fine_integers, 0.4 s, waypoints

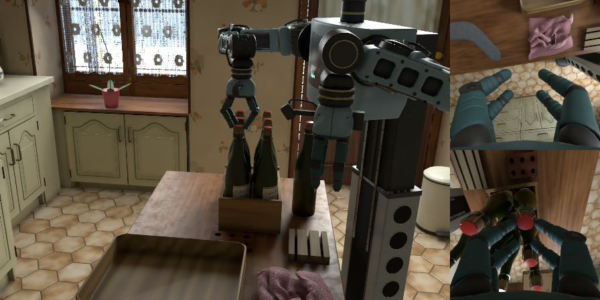R 305 -138 324, 0 0 -100, 90 -44 0, 26, tips 19 -21 131, 19 22 131, -19 17 131, -19 -17 131. L 306 441 393, 0 0 -100, -52 -86 0, 38, tips 19 27 131, 19 -27 131, -19 -27 131, -19 26 131. Base. Camera 677 1157 724, -23 -91 -34, -97 24 1
30526,-13761,32374,26617,16652,-3,2615,1879,-2060,13105,1857,2175,13099,-1857,1681,13062,-1857,-1672,13065,30587,44136,39312,30249,-8424,47,3774,1868,2669,13137,1857,-2725,13077,-1857,-2661,13085,-1857,2627,13070,0,0,0

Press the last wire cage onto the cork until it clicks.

30544,-13724,32854,26618,16650,-3,1011,1879,-1475,12948,1857,1414,12919,-1857,1341,12906,-1857,-1332,12909,30586,44135,39303,30249,-8424,42,3819,1868,2664,13141,1857,-2803,13070,-1857,-2645,13082,-1857,2600,13074,13,-16,-1
